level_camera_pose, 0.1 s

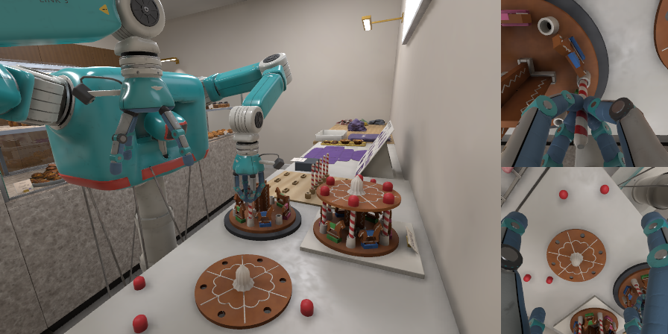R -168 88 412, 0 100 0, 46 0 89, 126, tips 0 -73 123, 72 0 123, 0 72 123, -72 0 123. L -16 265 638, -1 100 2, 31 2 -95, 5, tips 0 7 123, 10 0 123, 0 -11 123, -8 0 123. Base. Camera 1224, -1 27 96, 100 5 0
R458522353500600500546500589126t500500500i500500500m500500500r500500500 L496566409499600502531502405005t500500500i500500500m500500500r500500500 B500500500

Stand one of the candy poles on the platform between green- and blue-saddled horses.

L496567409499600502531502405007t500502500i502500500m500498500r498500500
